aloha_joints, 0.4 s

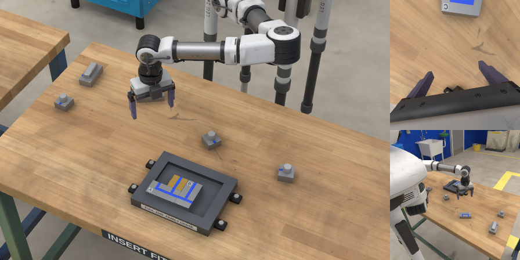R joints -62 103 88 124 78 85 57, 639 -2 90, 0 1 -100, -88 47 0, 107. Torso joints 638. Base. Camera 1675 896 1452, -56 -40 -73, -59 81 1
[-1.088, 1.797, 1.534, 2.157, 1.367, 1.480, 0.997, 0.98, 0.638, 0.000, 0.000, 0.000]

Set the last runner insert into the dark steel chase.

[-0.963, 1.800, 1.511, 2.391, 1.366, 1.445, 0.918, 0.98, 0.638, 0.000, 0.000, 0.000]
